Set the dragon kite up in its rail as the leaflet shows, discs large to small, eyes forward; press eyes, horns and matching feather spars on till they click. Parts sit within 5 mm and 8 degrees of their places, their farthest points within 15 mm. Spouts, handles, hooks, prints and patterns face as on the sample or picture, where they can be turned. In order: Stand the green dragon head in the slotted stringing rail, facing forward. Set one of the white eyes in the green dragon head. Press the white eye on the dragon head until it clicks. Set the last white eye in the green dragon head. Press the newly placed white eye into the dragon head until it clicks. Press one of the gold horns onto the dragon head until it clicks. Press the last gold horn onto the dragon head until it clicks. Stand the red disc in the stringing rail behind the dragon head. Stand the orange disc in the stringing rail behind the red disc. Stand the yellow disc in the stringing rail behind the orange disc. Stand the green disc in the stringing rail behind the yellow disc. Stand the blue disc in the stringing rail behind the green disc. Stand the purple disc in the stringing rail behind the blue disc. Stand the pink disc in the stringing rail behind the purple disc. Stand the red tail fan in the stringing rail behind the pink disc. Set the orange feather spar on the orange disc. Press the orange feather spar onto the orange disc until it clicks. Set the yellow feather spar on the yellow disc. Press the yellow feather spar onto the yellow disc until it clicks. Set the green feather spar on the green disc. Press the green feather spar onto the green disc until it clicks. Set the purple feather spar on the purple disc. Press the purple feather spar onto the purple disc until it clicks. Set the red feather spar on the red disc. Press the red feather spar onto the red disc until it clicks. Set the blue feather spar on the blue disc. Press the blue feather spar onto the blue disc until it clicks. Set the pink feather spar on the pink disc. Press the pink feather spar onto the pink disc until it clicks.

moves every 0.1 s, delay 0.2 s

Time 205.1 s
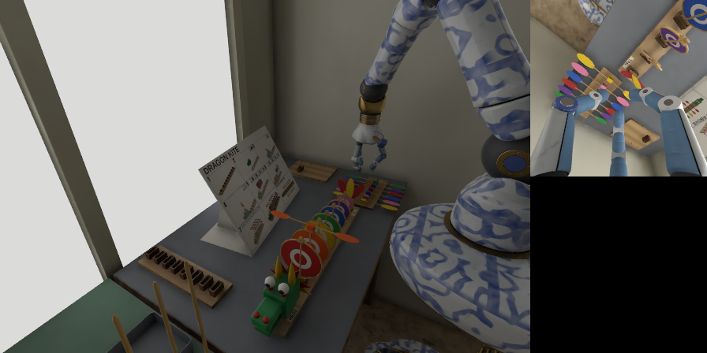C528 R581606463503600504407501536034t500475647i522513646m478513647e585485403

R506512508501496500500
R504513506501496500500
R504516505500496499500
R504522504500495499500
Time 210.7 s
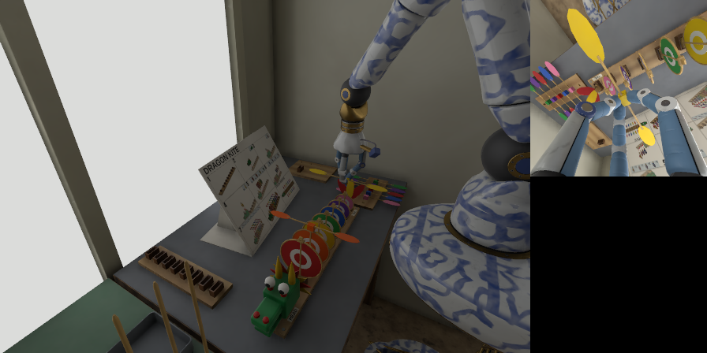C528 R557602434504600506400503506007t500496646i519511646m494505646e584478386

R469503454499499500500
R468503456
R471504464
R475505472e486504487
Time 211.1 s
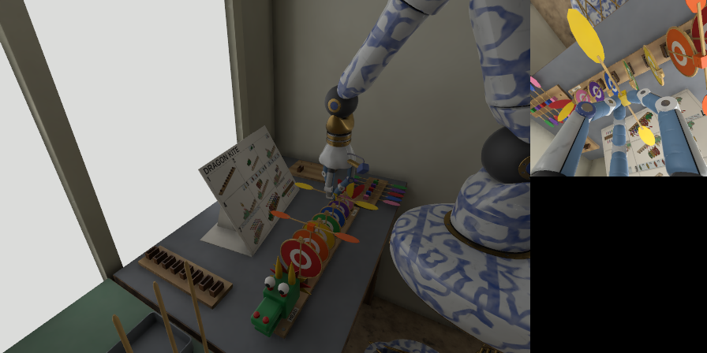C528 R544603414504600506400504505007t500496646i519511646m494505646e581477377

R484507483
R491507492
R497504499
R499502500
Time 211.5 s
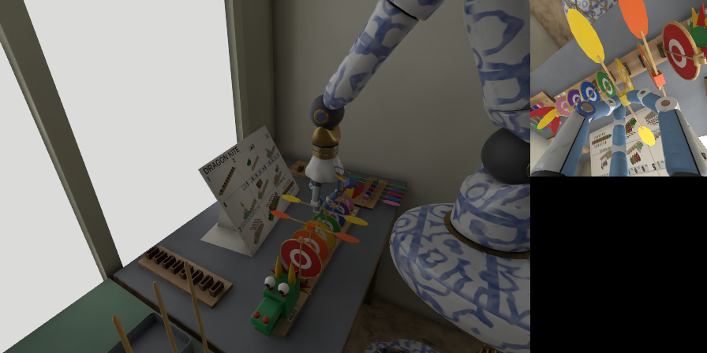C528 R535606404504600506400504505007t500496646i519511646m494505646e575479372

hold
hold
R500504501496498501500
R500510502492497501500
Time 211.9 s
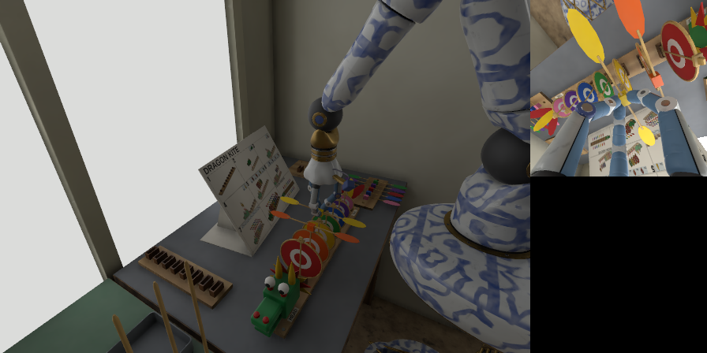C528 R535607404504600506400504505007t500496646i519511646m494505646e574480372

R500512502493498501500
R501511501
R501506500
hold
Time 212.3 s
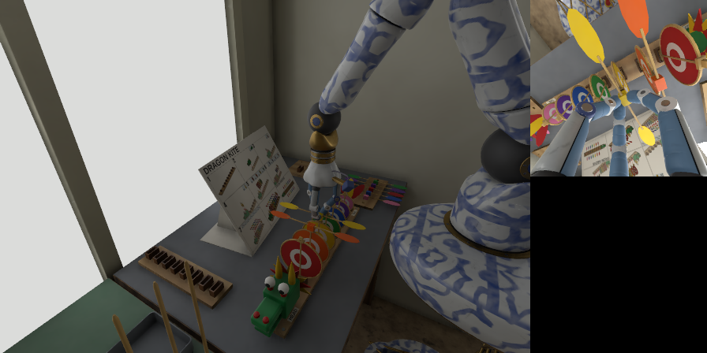C528 R534611404503600498400503502007t500496646i519511646m494505646e572482377

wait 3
Rt500507497i492495497m508494496
Rt500502499i497498499m503498499
Rt500499500i501500500m499500500
Rt500499500i501501500m499501500
Rt500498499i501501499m498501499
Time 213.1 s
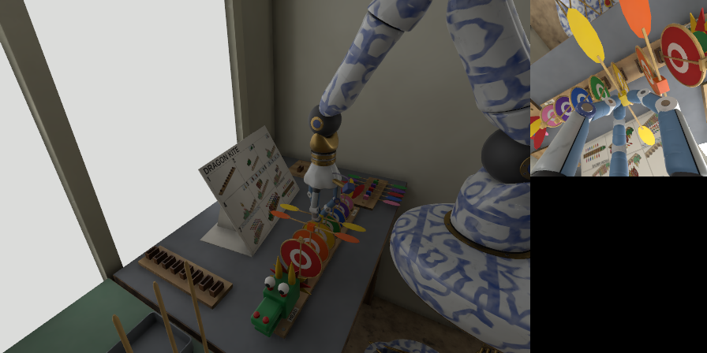C528 R535612404502600498400502502008t500495647i519512646m493505647e571482378

Rt500498499i502501499m498501499
Rt500493500i505503500m494503500
Rt500483500i510505500m489505500
Rt500484501i509505501m489506501
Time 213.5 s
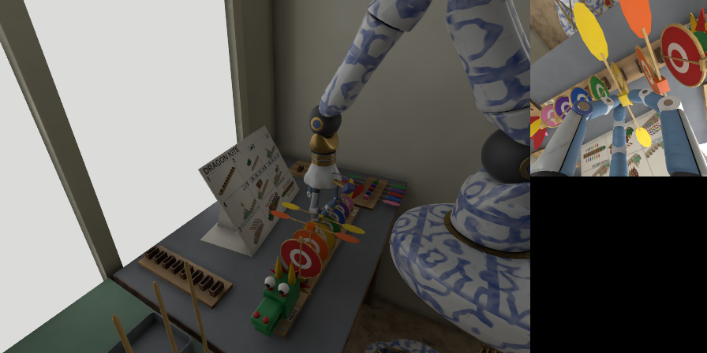C528 R535612404502600498400503502013t500493646i521513646m491507646e571482378

Rt500489500i505503500m492504500
Ri501500500
Ri498499500
R500499500t500499500i497498500m499500500
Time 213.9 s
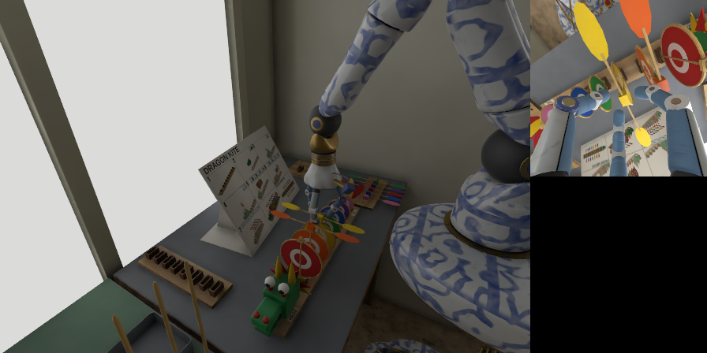C528 R535612404502600498400503502038t500476647i530517646m480512647e571482378

R500494500i496498500
R499488499t500503500i499499500m502499500
R498486496501499501500t500505500i496498500m504498500
R497488494502500503500t500505500i496498500
R497493495502500502500t500505500m504498500
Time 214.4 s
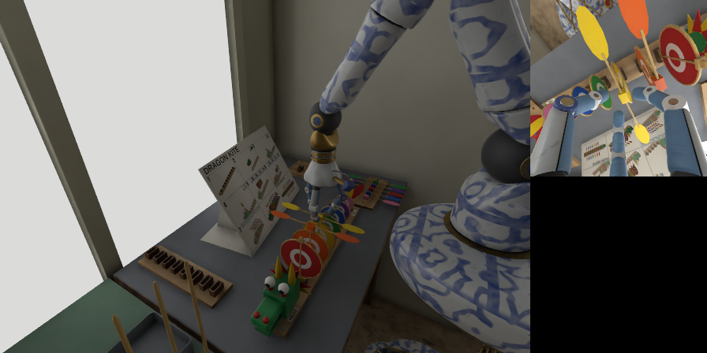C528 R534610404502600498400502502037t500476647i527515646m479512646e573481377

Rt500505500i496498500m504497500
R499500500500500500500t500505500i496498500m504497500
Rt500505500i496498500m504497500
Rt500505500i496498500m504498500
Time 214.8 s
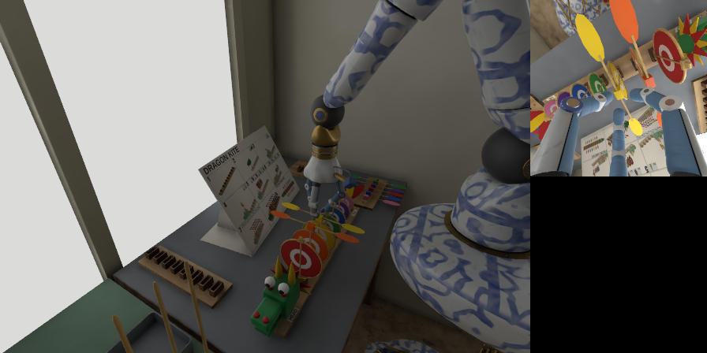C528 R533606402500600500400500501026t500482647i523513646m484510646e576479375

Rt500505500i496498500m504498500
R500503500t500505500i496497500m504498500
R501507500t500505500i496497500m504497500
R501510500t500505500i496497500m504497500
